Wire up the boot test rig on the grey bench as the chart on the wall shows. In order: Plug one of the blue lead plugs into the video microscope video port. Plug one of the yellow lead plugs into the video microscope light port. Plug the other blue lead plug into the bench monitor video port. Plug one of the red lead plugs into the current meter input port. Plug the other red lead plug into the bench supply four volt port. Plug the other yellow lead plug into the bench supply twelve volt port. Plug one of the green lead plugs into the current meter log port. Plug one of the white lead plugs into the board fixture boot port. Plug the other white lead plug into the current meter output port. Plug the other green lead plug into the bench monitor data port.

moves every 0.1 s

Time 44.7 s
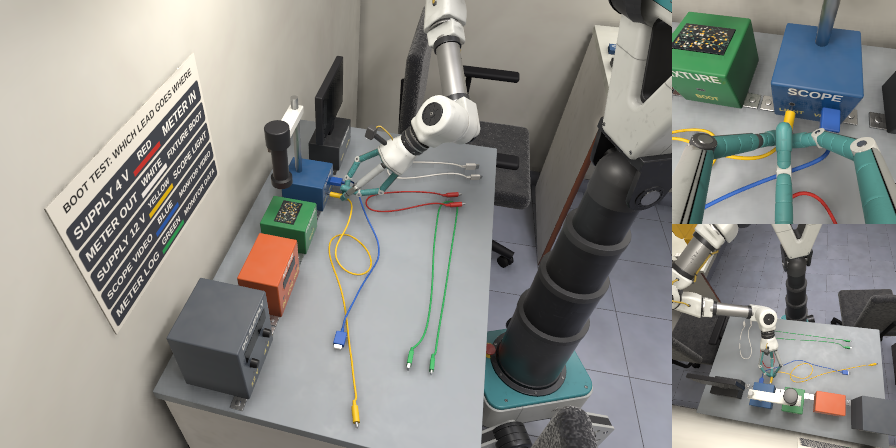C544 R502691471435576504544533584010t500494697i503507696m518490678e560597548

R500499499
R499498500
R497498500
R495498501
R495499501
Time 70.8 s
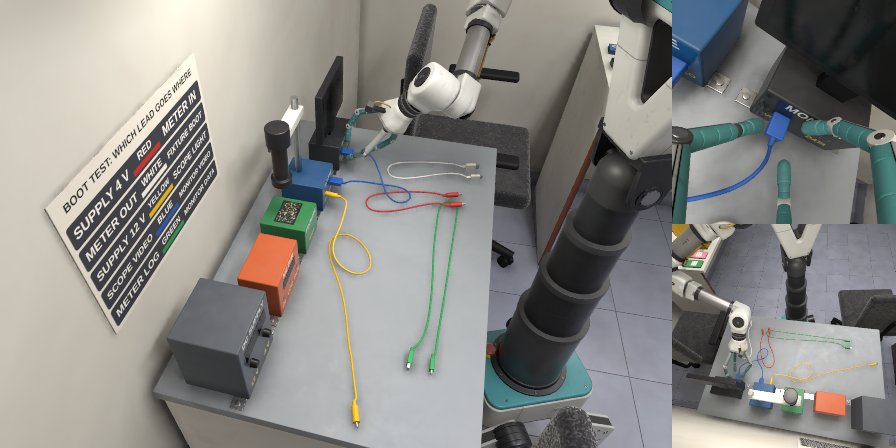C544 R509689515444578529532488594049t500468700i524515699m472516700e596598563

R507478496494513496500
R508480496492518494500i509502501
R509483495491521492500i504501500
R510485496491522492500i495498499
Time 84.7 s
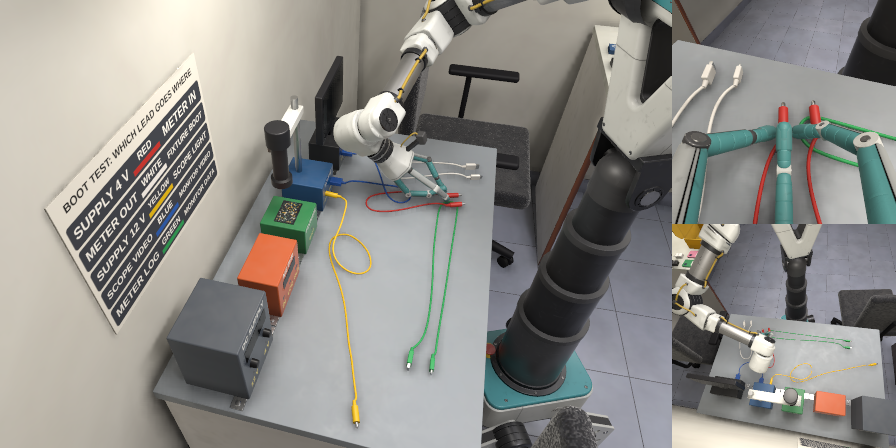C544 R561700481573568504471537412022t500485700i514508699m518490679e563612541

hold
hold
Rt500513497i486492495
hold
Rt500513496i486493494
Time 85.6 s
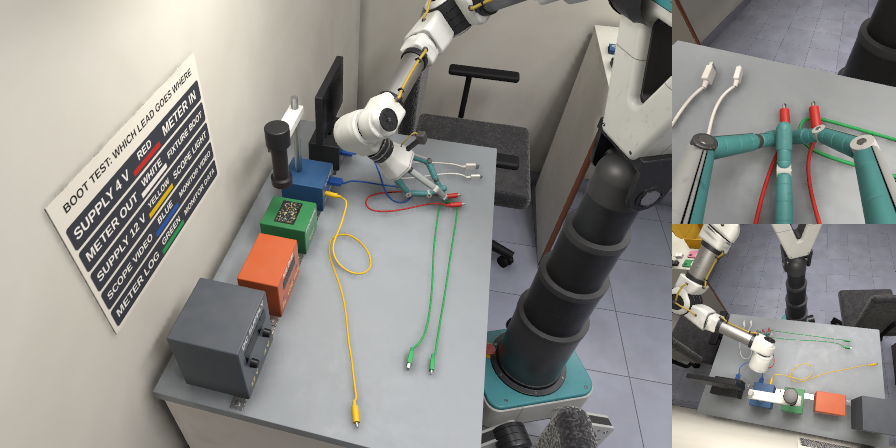C544 R561700481573568504471537412011t500494698i507506697m518490679e563612541

hold
Rt500511496
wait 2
R501488499500500501500
R500474498501500502500
R493458492502501507500
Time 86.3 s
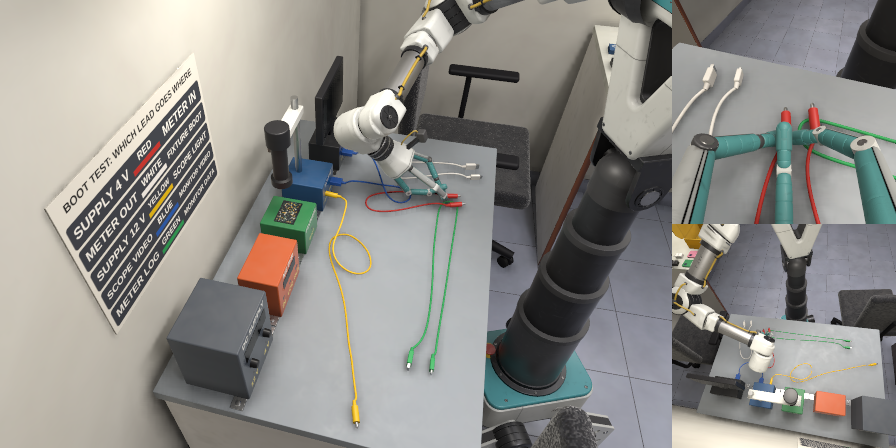C544 R561697481573569504470537412011t500495697i506508697m518490679e564611542

R484448484503501511500
R473444476504502515500
R465445469502503516500
R460449465498505515500
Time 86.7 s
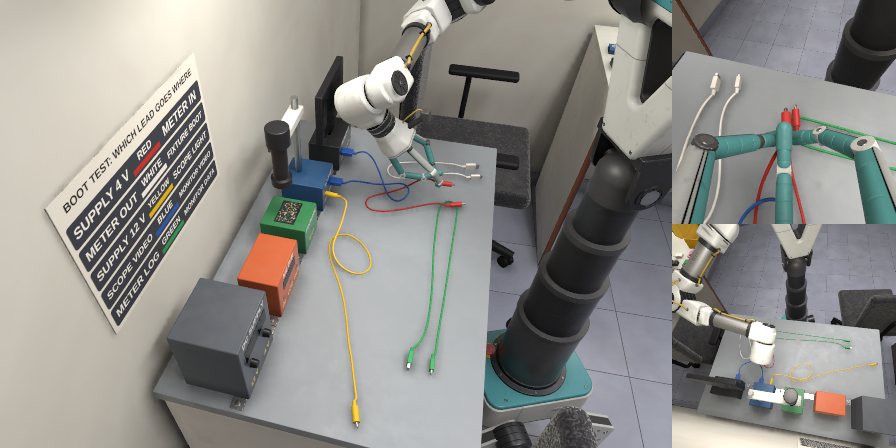C544 R553682475562578505464535414011t500495697i506508697m518490679e560605544

R459453462494508512500
R462460462489511508500
R467467463485514504500
R473475467482516501500
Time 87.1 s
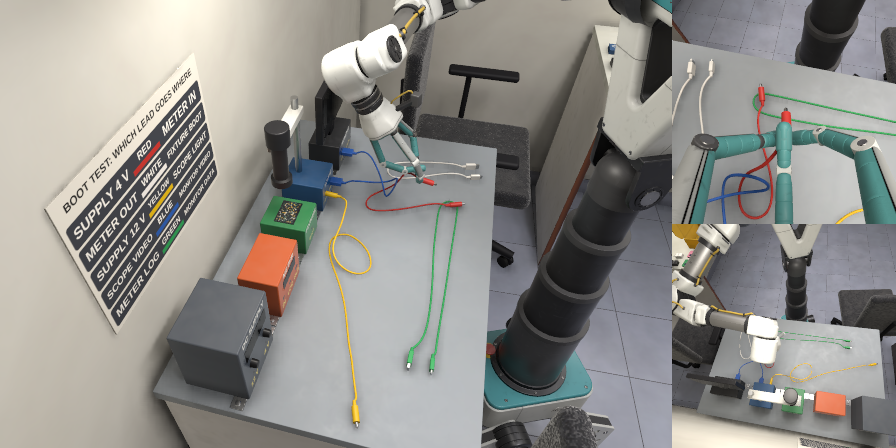C544 R539669462553584492452522415011t500495697i506508697m518490679e556602542

R478481471481517499500
R483486475481517497500
R485489477481517496500
R488492479482518495500
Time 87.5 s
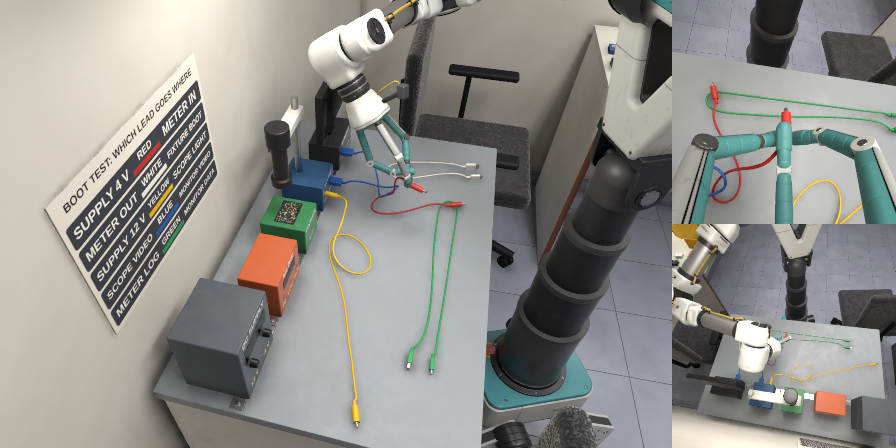C544 R533663452551579465437507423011t500495697i506508697m518490679e558602544

R490494480483518494500
R492496482483519494500
R492496482483519493500e518500512
R493497483484519493500
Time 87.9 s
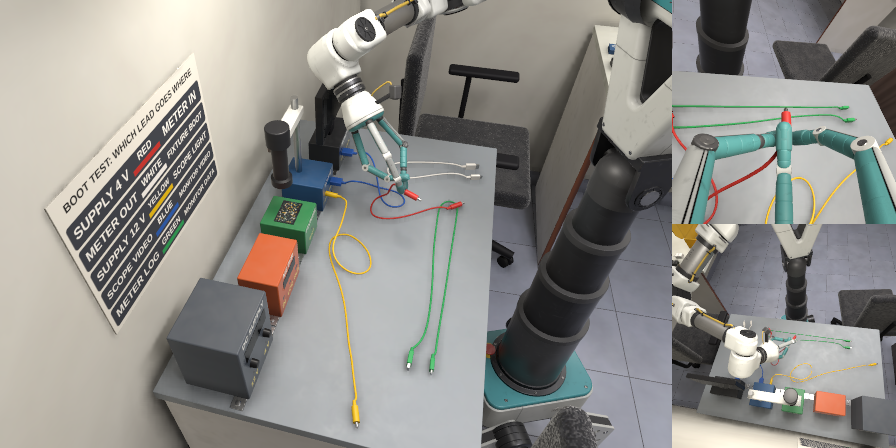C544 R529661444547566442423498436011t500495697i506508697m518490679e563602547

R494497483485519493500
R495498483485520492500
R496498483486520492500
R496499484486520491500
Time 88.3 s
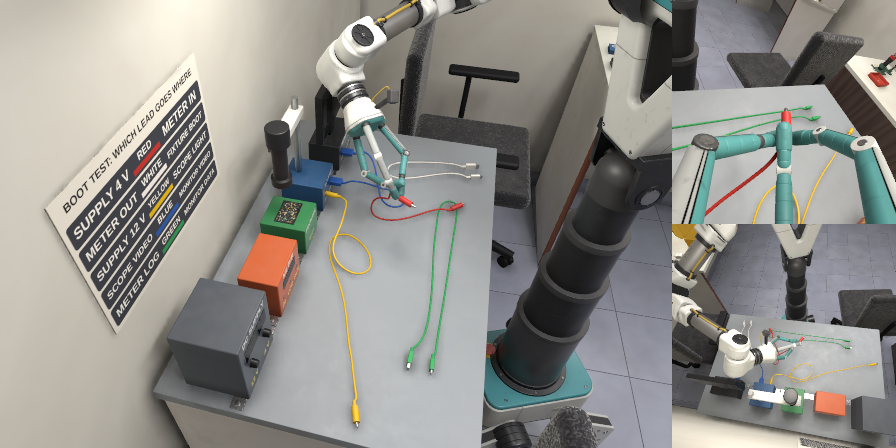C544 R526660438537552423411497455011t500495697i506508697m518490679e569603551

R497499483486520491500
R497499483487520491500
R497499483487521491500
R498500483488521491500
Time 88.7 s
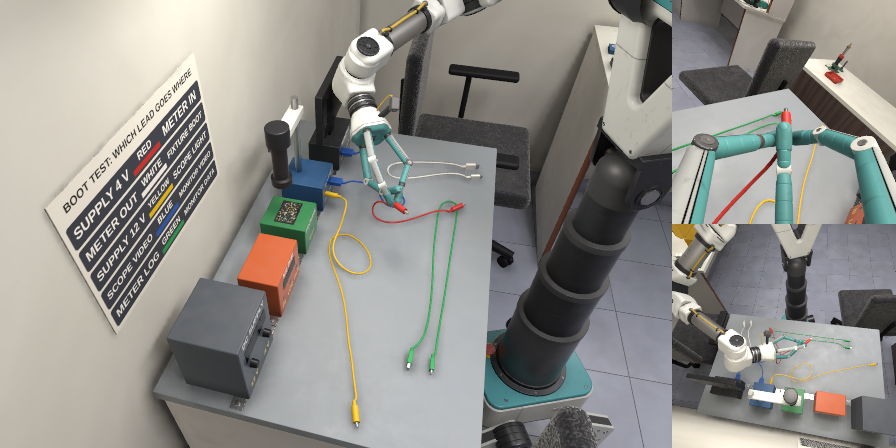C544 R524659432523536410403501476011t500495697i506508697m518490679e575605553

R498500483489521490500
R498501483489521490500
R498500482489521490500
R498501482490521490500
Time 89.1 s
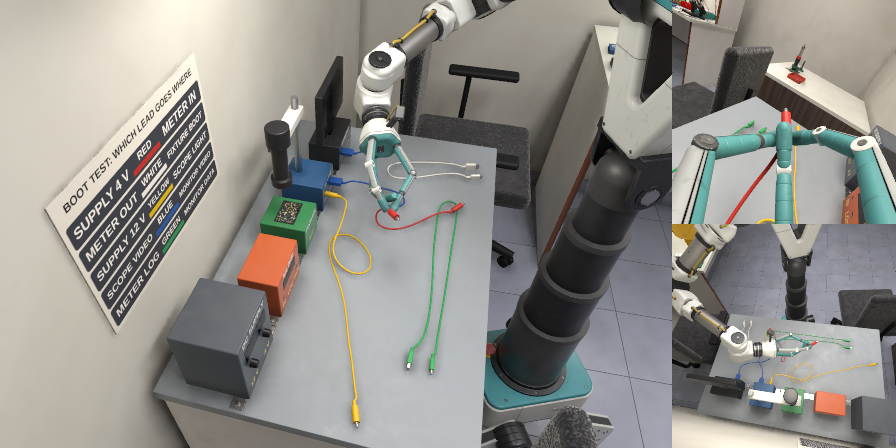C544 R522658426504523403401510498011t500495697i506508697m518490679e582608554

R498501482490521489500e519511501
R497501482491521489500
R497502481491522489500e522519495
R497502480492522489500e526524492
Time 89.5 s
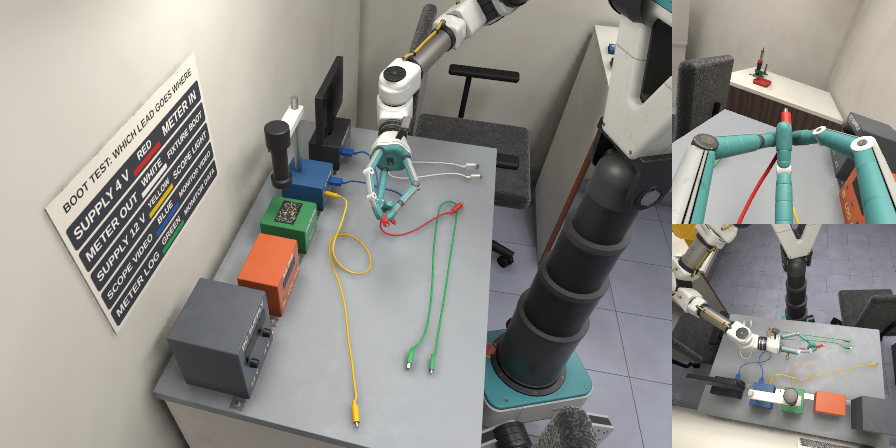C544 R519658421484513402404523519011t500495697i506508697m518490679e587612553

R497502480492522488500
R497503481492522488500
R496503481493522488500
R496504480493521488500
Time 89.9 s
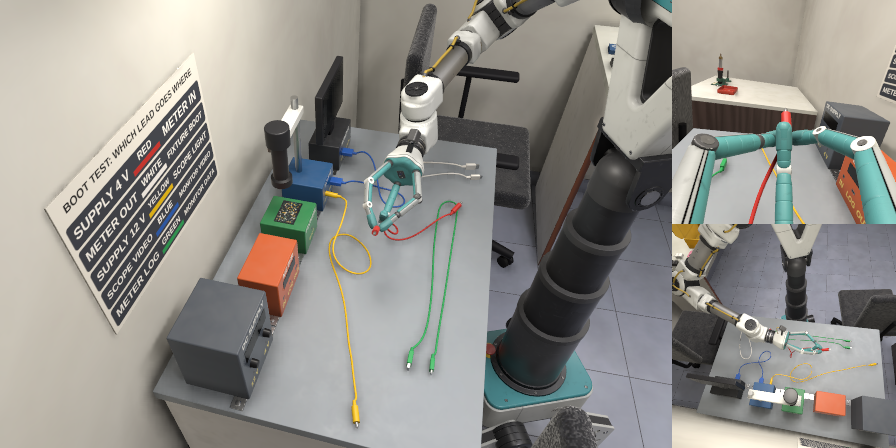C544 R516659415462508408415537538011t500495697i506508697m518490679e594620550

R495504479494521488500
R495505479494521488500
R494506479494522487500
R494507479495522487500
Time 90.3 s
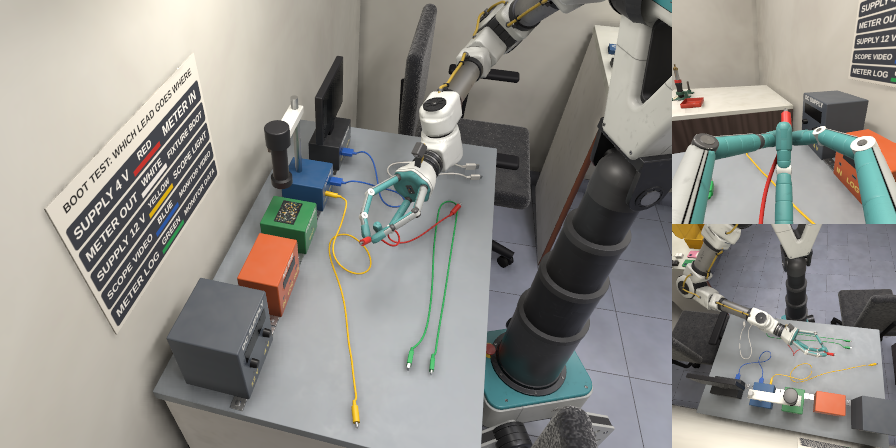C544 R513661409443509418432551553011t500495697i506508697m518490679e596627545

R493508480495522487500e505528472
R493509480496522487500e506529468
R492510481496521487500e509531464
R491512482496521486500e512533459
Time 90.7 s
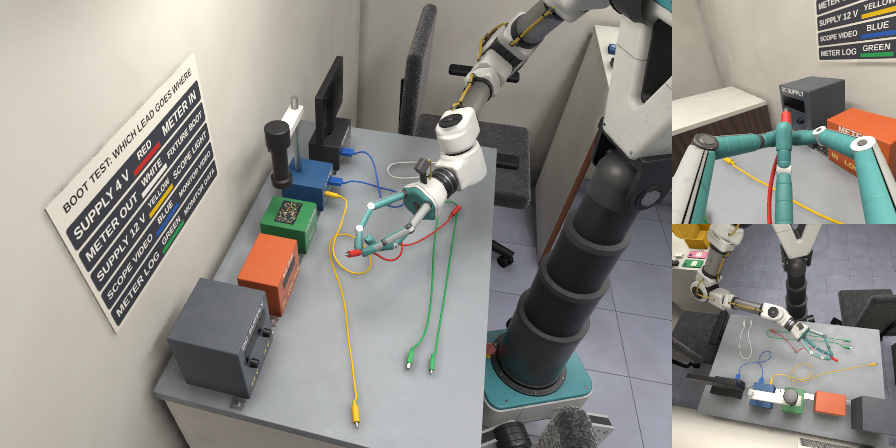C544 R509664404427514433454562563011t500495697i506508697m518490679e598636534

R491514482496521486500e514534455
R490516483496522486500e515533450
R489517483496522486500e515531447
R488518484497522486500e514528443
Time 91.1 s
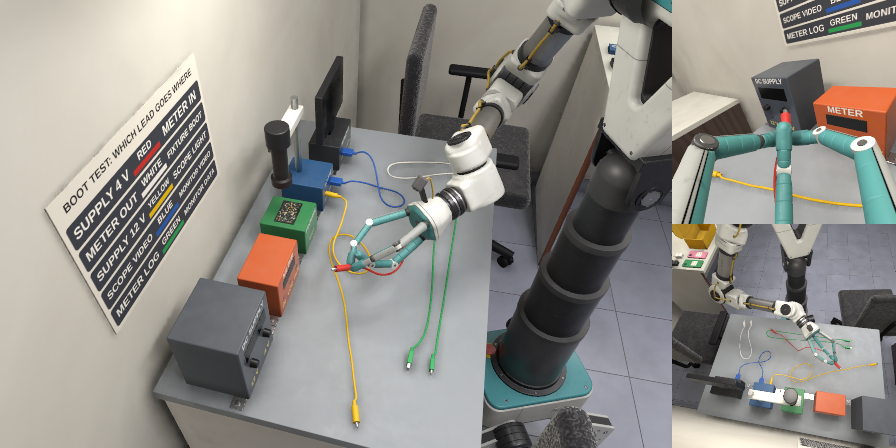C544 R505670400416524451480571568011t500496697i506508697m518490679e602647519

R487518484497521486500e513525441
R486519484497521486500
R485520483496521486500e515520433
R483522484496521486500e513516430
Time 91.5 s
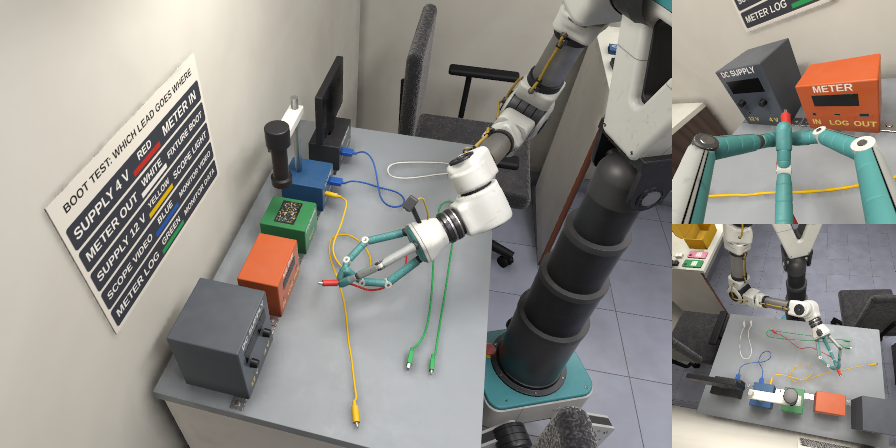C544 R500677397411536470507574567011t500496697i506508697m518490679e606655499

R481524485496521485500
R478525489496520485500
R475524494495519485500
R474521499496516488500
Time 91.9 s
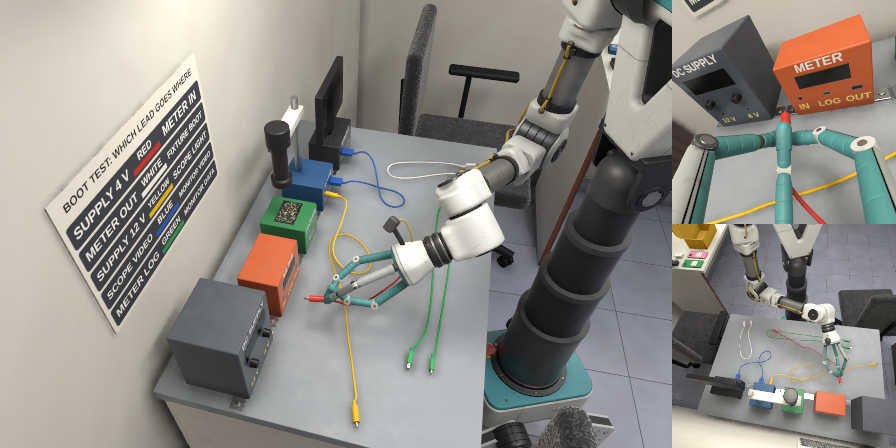C544 R493686394414549488534574558011t500496697i506508697m518490679e607658478

R475516502497512491500
R483510503498507495500
hold
hold
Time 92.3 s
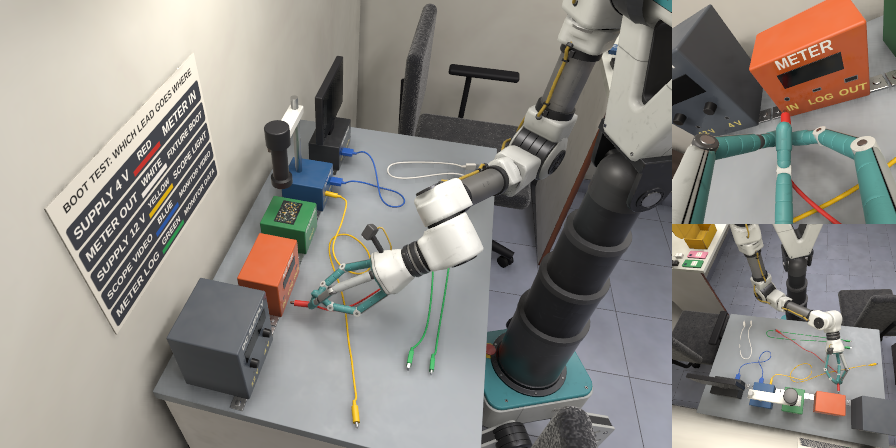C544 R486691395417555495545572552011t500496697i506508697m518490679e604658470

hold
hold
hold
hold
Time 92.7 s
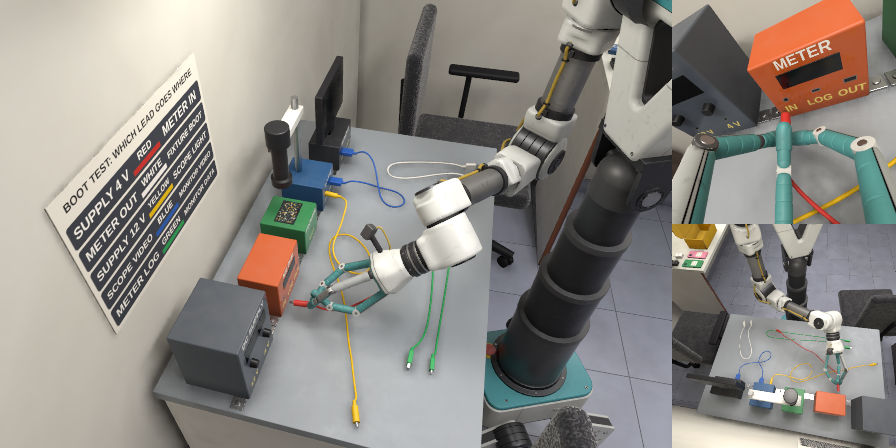C544 R486691396417556495546573552011t500496697i506508697m518490679e603658470

R499499499501502502500
R497499499501504504500
R495499499502506505500
R495499499501506506500
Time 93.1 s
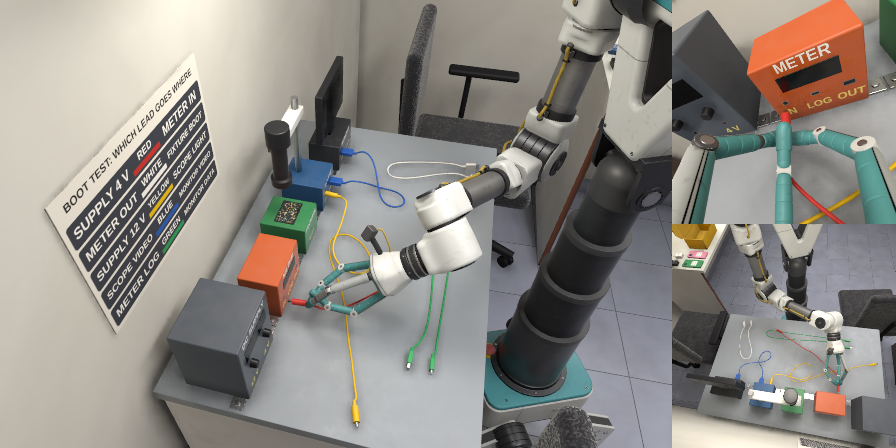C544 R485691396415553498545573551011t500496697i506508697m518490679e604658468

hold
R499499500
hold
hold
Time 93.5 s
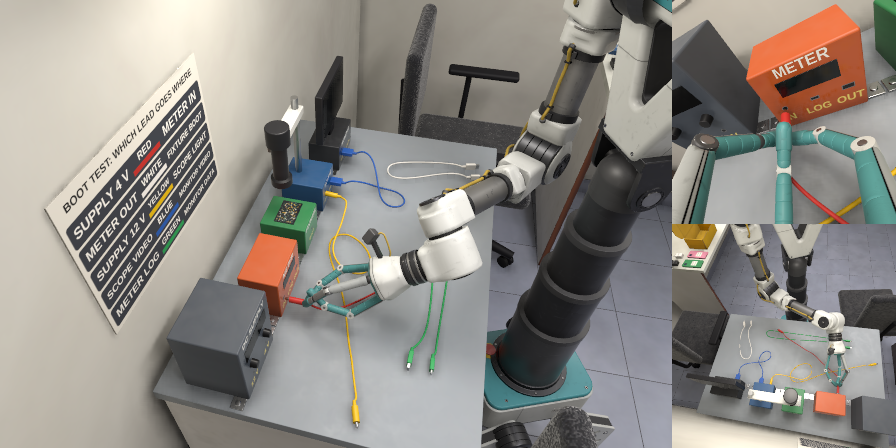C544 R484691396413550502544575550011t500496697i506508697m518490679e605658466

hold
R500499499501500500500
R499499500
R497498500
R495498501
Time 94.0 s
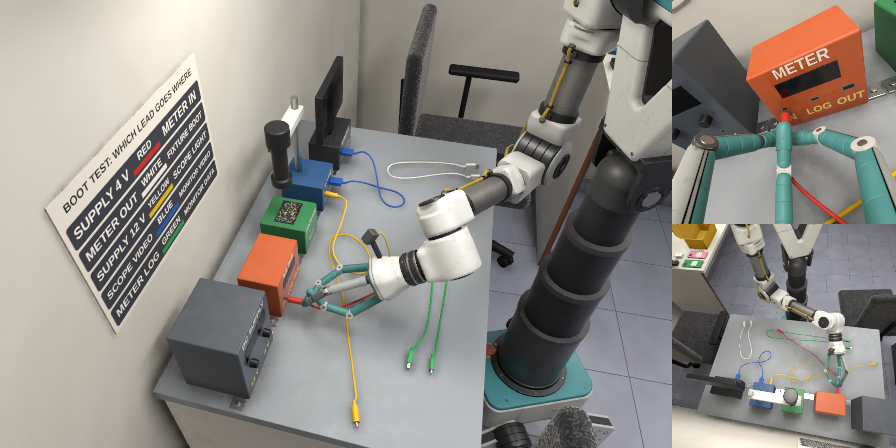C544 R483691396413550502544574550011t500496697i506508697m518490679e604658466

R495498502
R495498502
R495498502
hold
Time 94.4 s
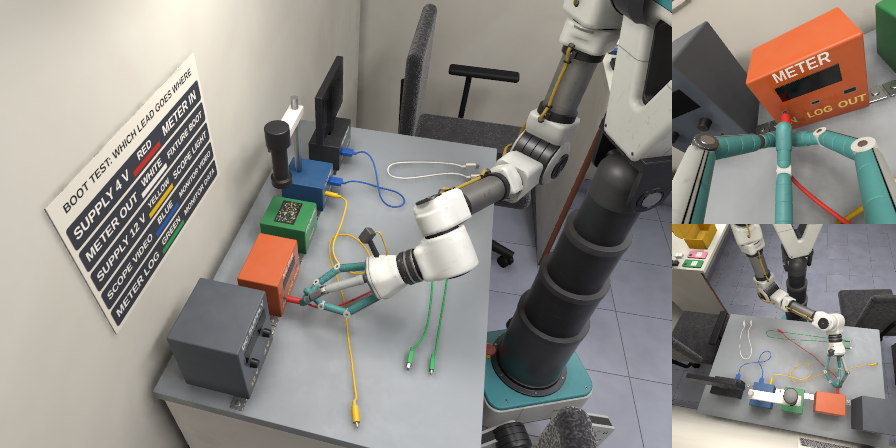C544 R482691397413550502544574550010t500496697i505509697m518490679e603657466

R496499501
hold
hold
hold
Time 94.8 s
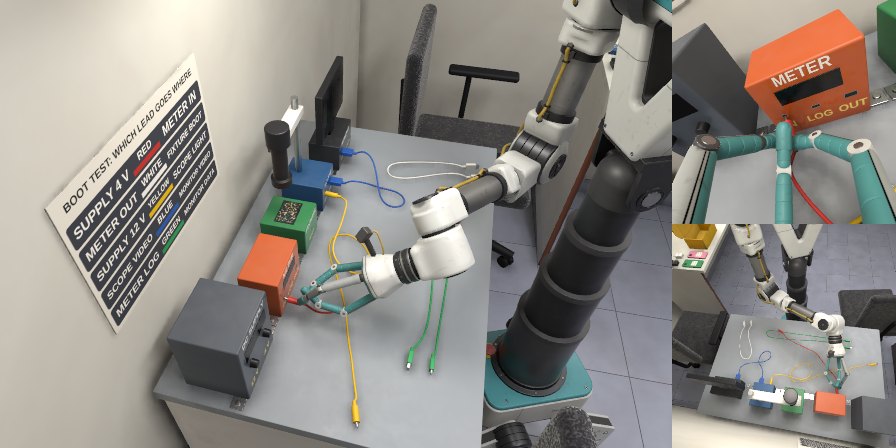C544 R481691397413550502544574550006t500498696i500506695m518490679e602657466

hold
hold
Rt500488502i515502504
Rt500489502
Rt500489503i514504504
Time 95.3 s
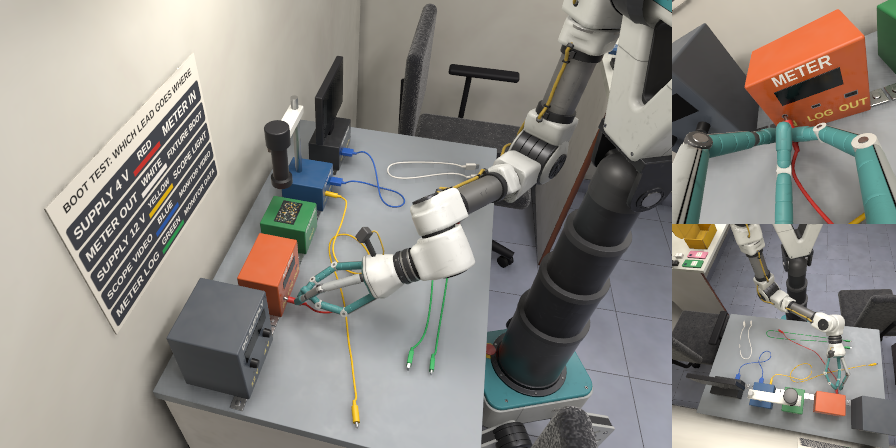C544 R481691397413550502544574550019t500488698i512507699m518490679e602657466

Rt500491502i507504502
Rt500493501
Ri502501500
hold
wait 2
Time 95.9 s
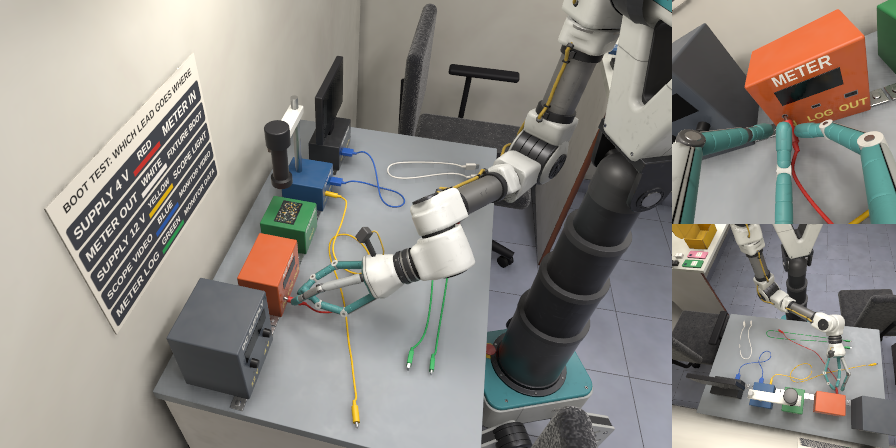C544 R481691397413550502544574550027t500480700i517510700m518490679e603657466

R503501502501497501500
R504502504502494501500
R506504506503491502500
R505503506503489502500
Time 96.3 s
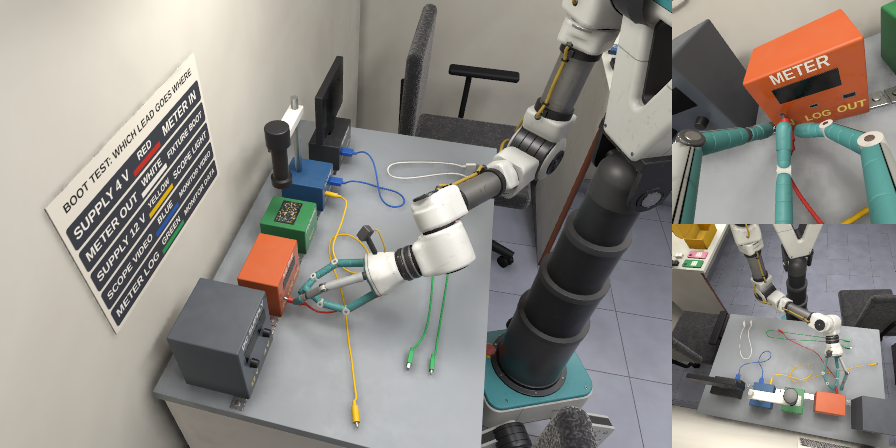C544 R482691398413549498540574554027t500480700i517510700m518490679e603658470

R505504505503488502500
R504504504504487502500
R504505503504487502500
R504505502504488503500
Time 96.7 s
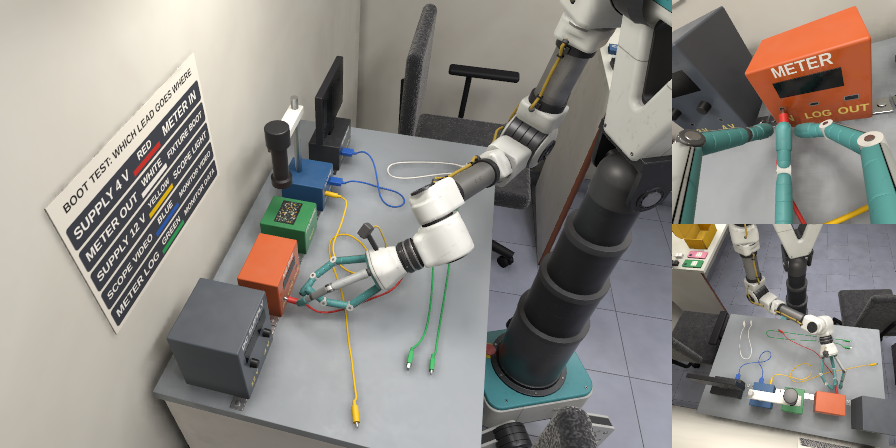C544 R483693399413547488530572562027t500480700i517510700m518490679e601658480

R504506501502491502500
R503507499501494501500
hold
R502503498
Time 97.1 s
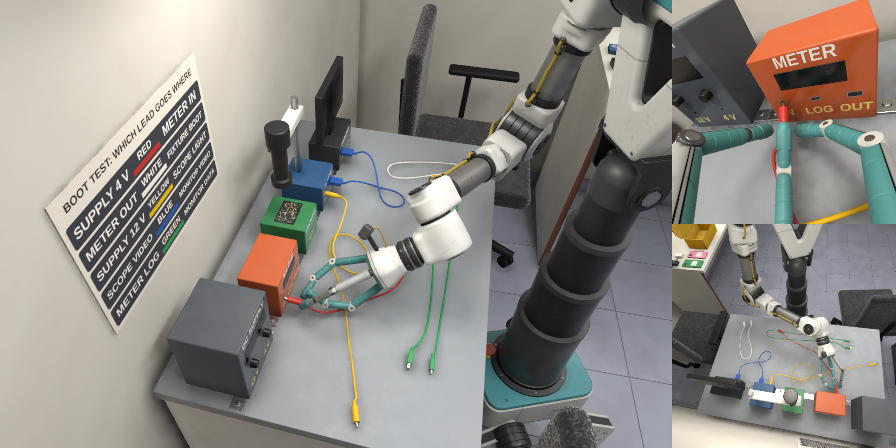C544 R483695399413546482525572565027t500480700i517510700m518490679e600657485

hold
hold
R501499499
hold
Rt500512497i486492495
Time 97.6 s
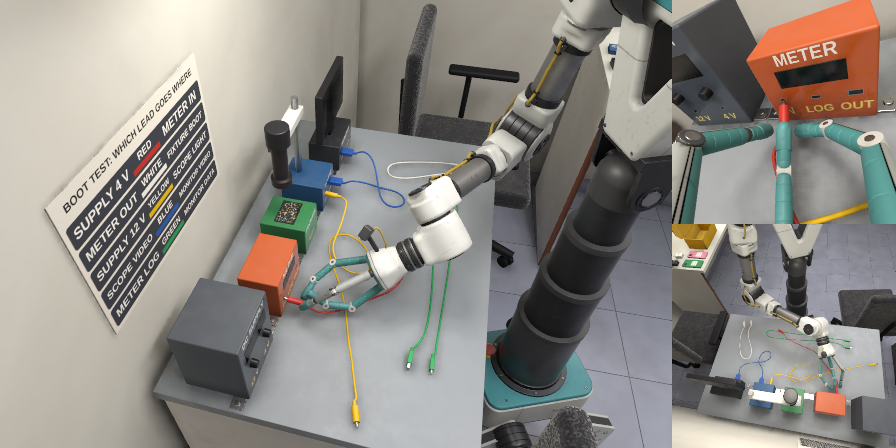C544 R484695399413547482525572565027t500480700i517510699m518490679e600657485

hold
Rt500511498i487492495
Rt500510499i487492494
hold
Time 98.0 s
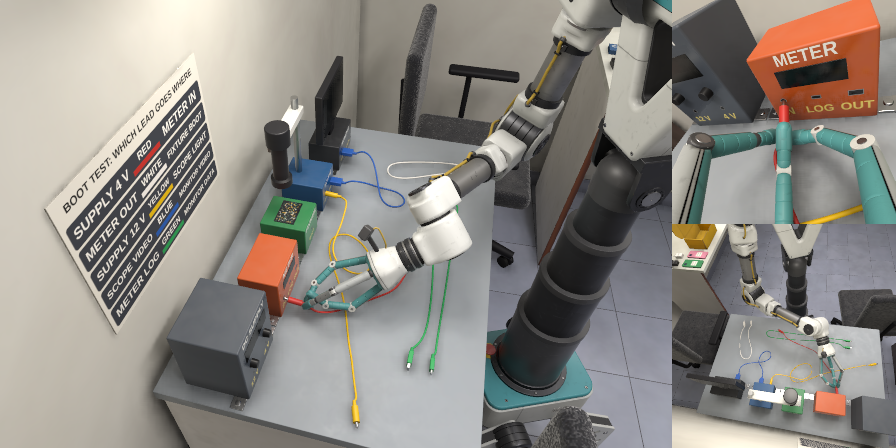C544 R484695399413547482525572565011t500492698i505505696m518490679e600657485

Rt500512497
Ri491490495
Rt500509497i496490497
Ri498490497
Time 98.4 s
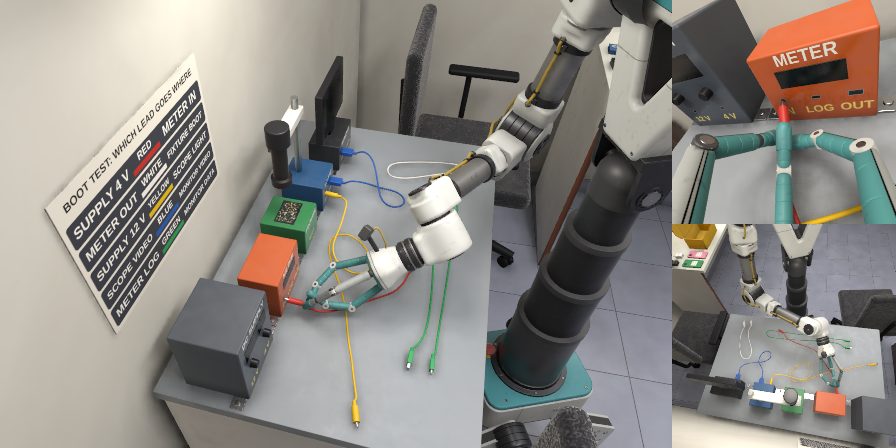C544 R484695399413547482525572565010t500494698i501507695m518490679e600657485

hold
Rt500509497i499490498
hold
hold
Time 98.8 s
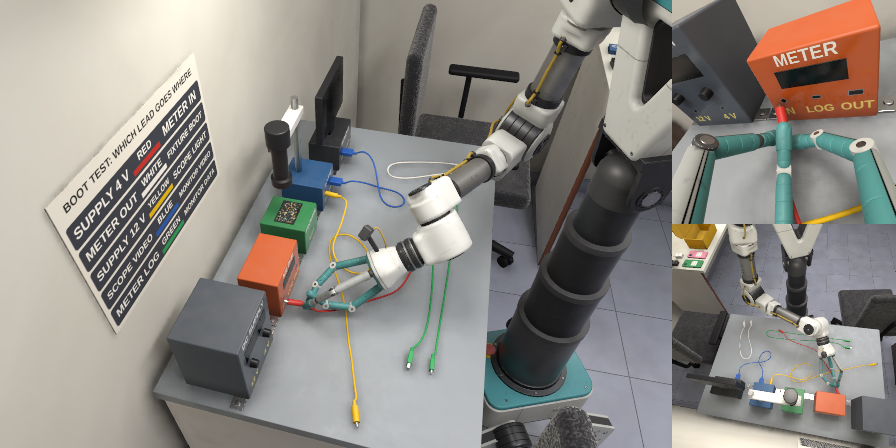C544 R484695399413547482525572565009t500494698i501507695m518490679e600657485

R501497498500503497500
R502495496499507494500
R502492494498510491500
R502492493497512490500
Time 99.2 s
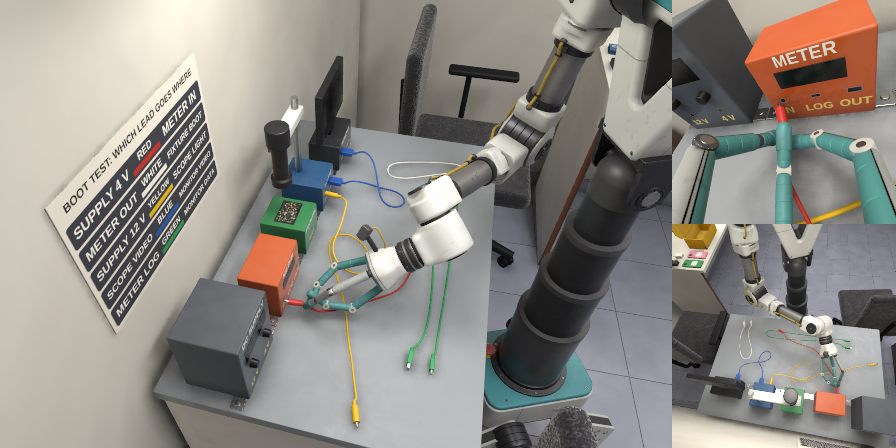C544 R484694398415552487534571562009t500494698i501507695m518490679e600657481

R501491494497512489500
R501492494497512489500
R500492494498512489500
R500492494498512489500
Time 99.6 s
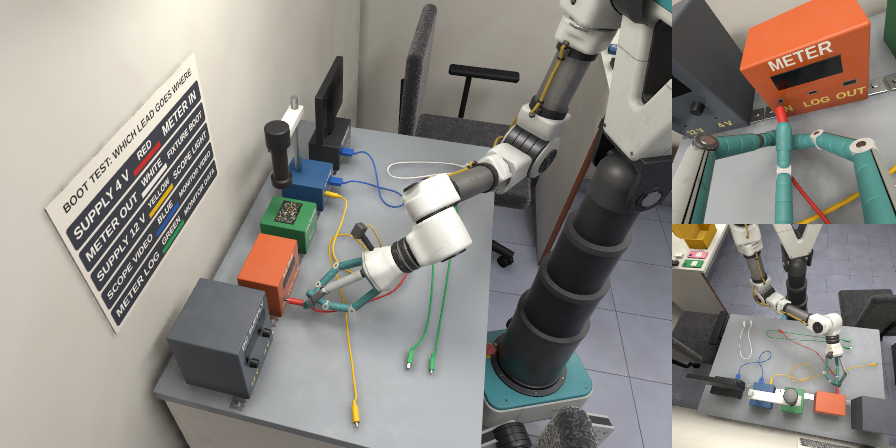C544 R484693397421561497550567554009t500494698i501507695m518490679e599657471

R499492494498512490500
R499492494498511490500
R500494496498508493500
hold
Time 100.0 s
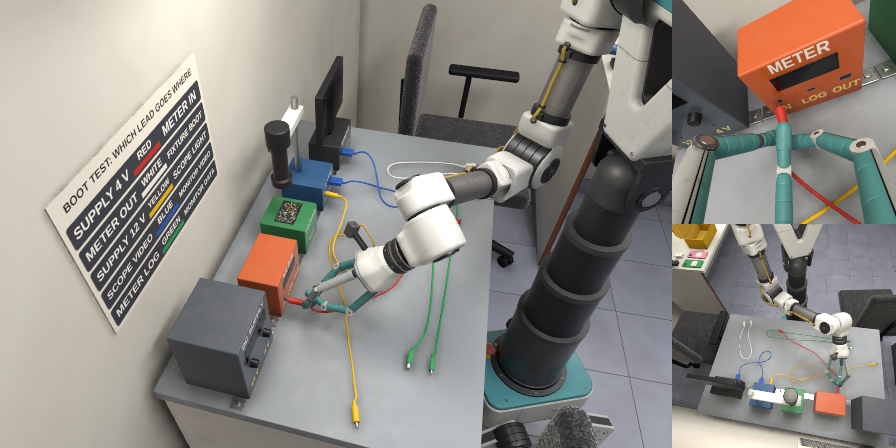C544 R484691396428569503562563546009t500494698i501507695m518490679e597656461

hold
hold
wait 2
R500499499
R499499500
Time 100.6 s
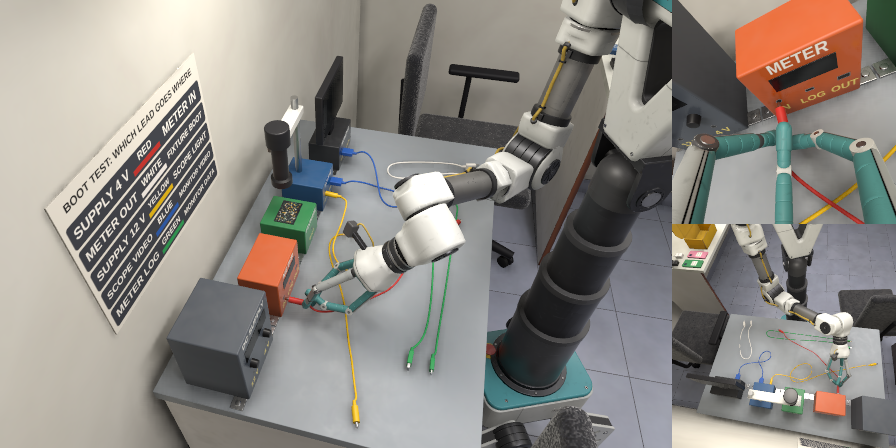C544 R484691396428570504563563546009t500494698i501507695m518490679e597656460

R497498501
R495498501
R495498502
R495499502
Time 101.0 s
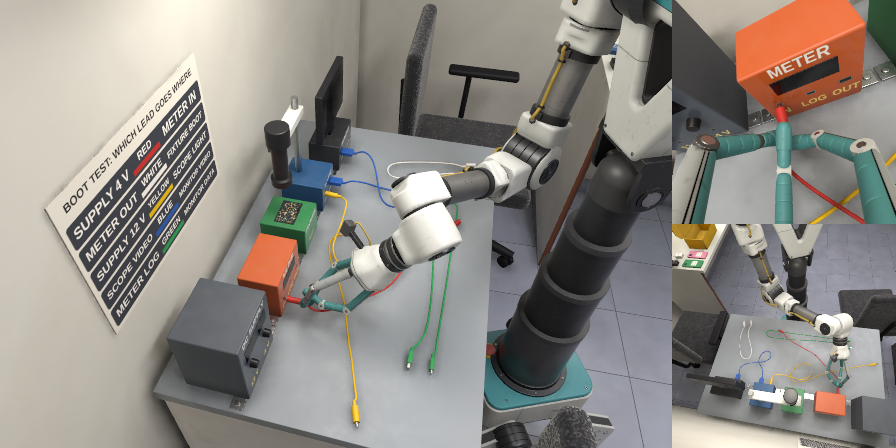C544 R483691396428570504563563546009t500495698i501508695m518490679e596656460

R495498502
hold
R496498501
hold
hold
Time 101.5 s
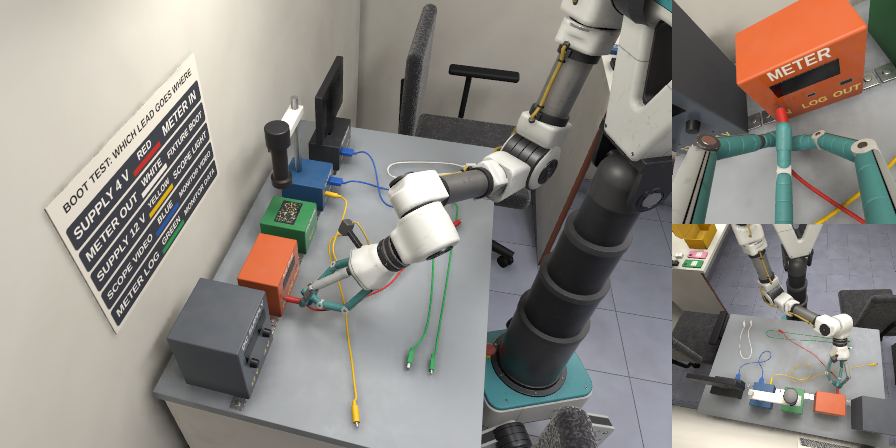C544 R482691397429570503563562546009t500496698i501509695m518490679e596656460

Rt500506498
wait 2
R496498502
R494498502
R492498503
R491498503e491499504
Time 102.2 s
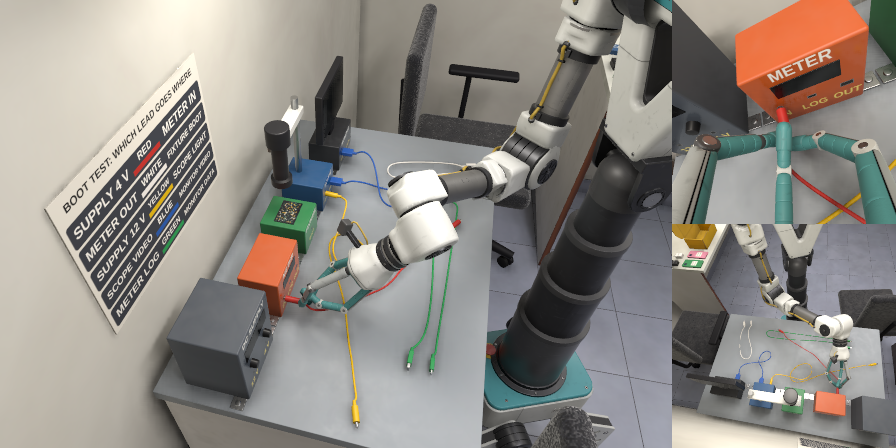C544 R482691397429570503563562546009t500497698i501509694m518490679e595655460

R491498504
R492498504
R493498503
R492498503
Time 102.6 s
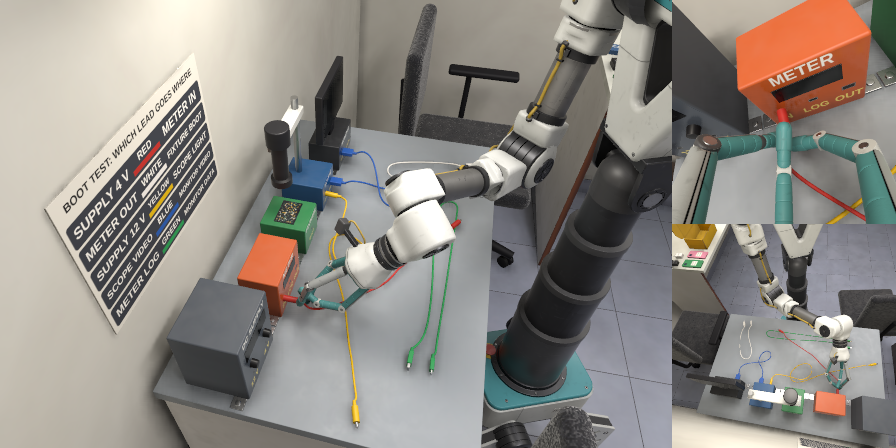C544 R481691397429570503563562546009t500497698i501510694m518490679e594655461

hold
R493499504
Rt500503499
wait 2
R497499502
R500500501
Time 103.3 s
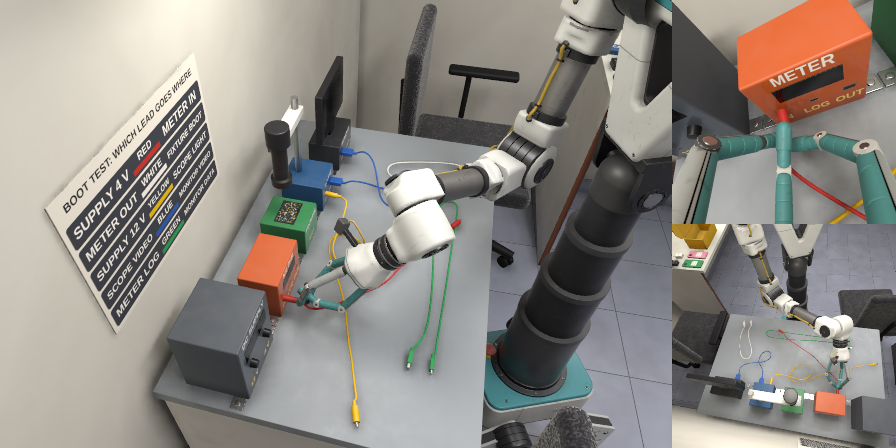C544 R481691397429570503563562546009t500497698i501510694m518490679e593655461

R503500499
R505500498
hold
Rt500506498
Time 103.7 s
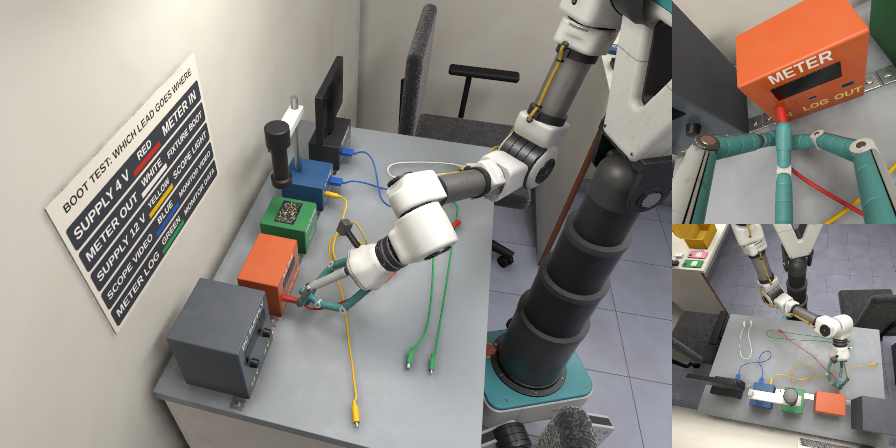C544 R481691397428570504563563545010t500495699i501507695m518490679e595655460

Rt500508498i499490498
Rt500508497
hold
hold
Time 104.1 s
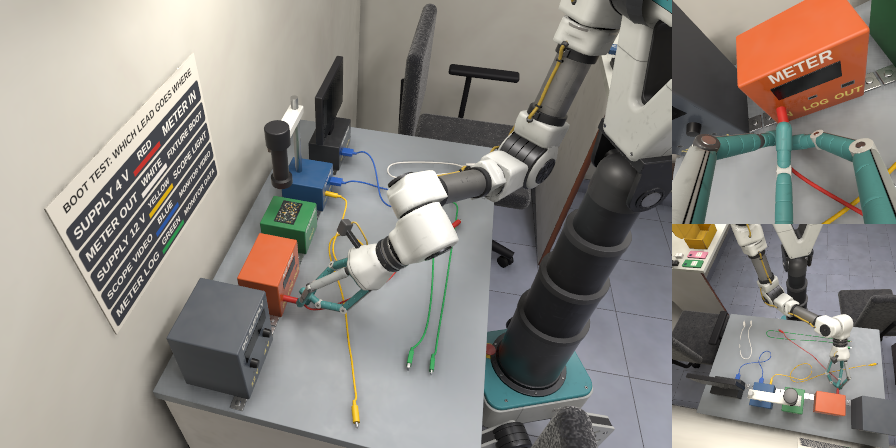C544 R481691397428569504563563545009t500495699i501507695m518490679e595656460

hold
hold
hold
Rt500493499i508505500
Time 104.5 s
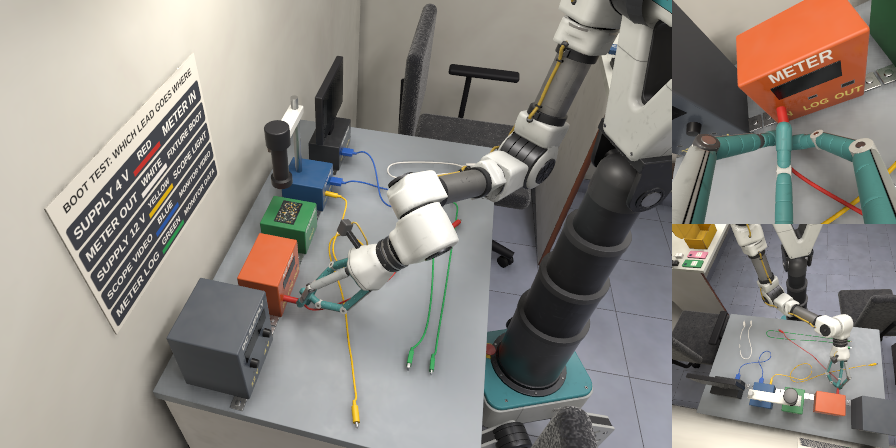C544 R482691397428569504563563546010t500494699i501507695m518490679e595656460

Rt500495498i507504499
Rt500495498
Rt500490501i512505503
Rt500487503i512503504
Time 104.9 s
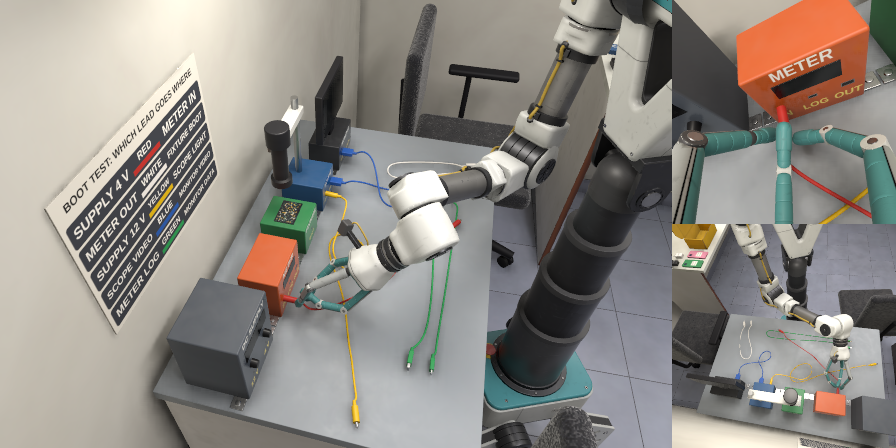C544 R482691396428570504563563546024t500484698i513513696m518490679e595656460

Rt500491503i509500504
hold
hold
hold
R505490498501499502500m463521520
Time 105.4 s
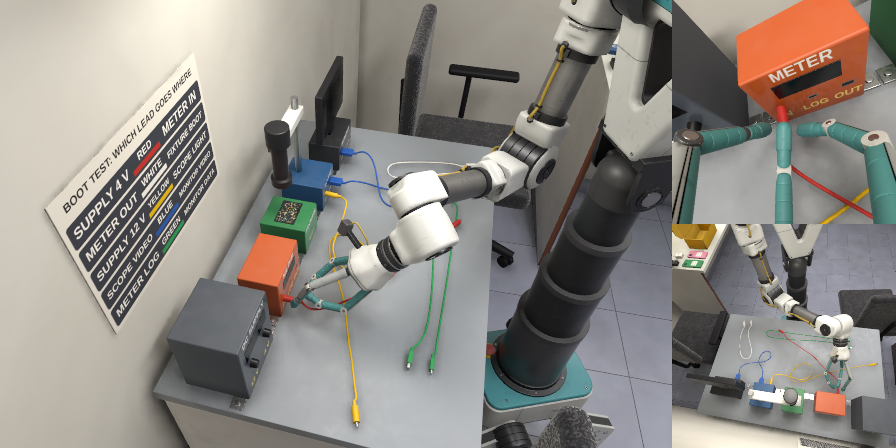C544 R482691396428569504563563546030t500478700i519512699m517490680e595656460

R510482498502497504500i501500500m463522520
R516477497504494509500
R520479497507491514500m488507504
R523482499508488518500m496502501
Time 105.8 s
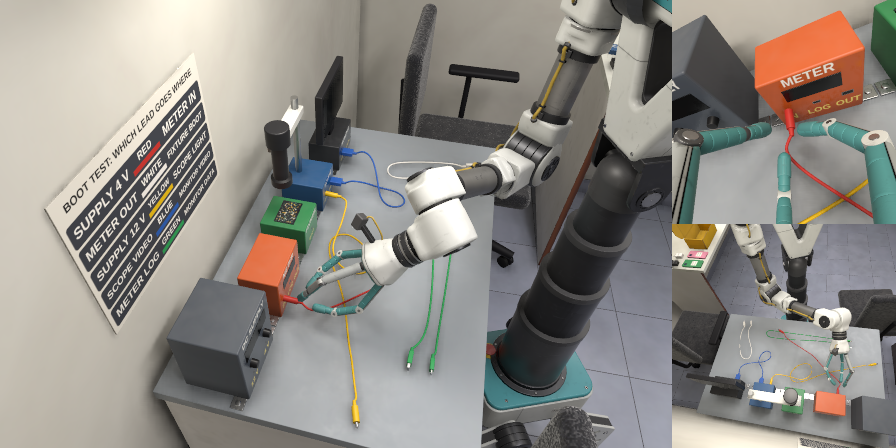C544 R486684396421562502553566553033t500478700i520512699m480512700e598657463

R523484501509486519500m499500500
R523486504509485519500
R522488505510485518500
R521489506510484518500
